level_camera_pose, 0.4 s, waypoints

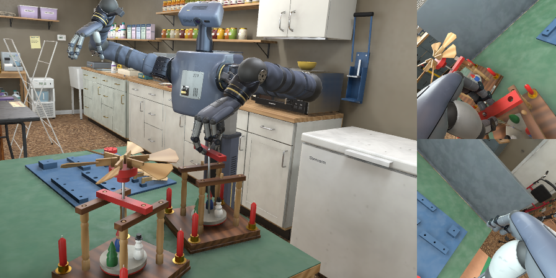R -461 54 1428, 0 100 0, -66 0 -75, 96, tips 15 -12 123, 21 106 124, 4 106 125, -13 107 122, -28 104 102. L 11 245 882, -2 100 0, 87 1 49, 15, tips 16 -32 124, 24 -62 126, 6 -62 125, -10 -43 56, -22 -41 51. Base. Camera 466, 1 24 97, 100 -5 0
R385514607500600500434500425096t500500500i500500500m500500500r500500500l500500500 L503561471498600500587501549015t500500500i500500500m500500500r500500500l500500500 B500500500

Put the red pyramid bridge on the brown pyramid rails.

L504563471498600500587501549000t502486496i499508498m500506498r500501500
